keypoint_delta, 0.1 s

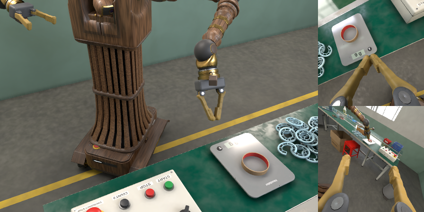R -432 430 1050, 83 23 -51, -49 -15 -86, 100. L 182 599 716, 15 81 -56, -97 0 -26, 0. Camera 709, 1 61 79, 100 -1 0

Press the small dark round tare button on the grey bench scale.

R500500500 L501510490502503505502503506
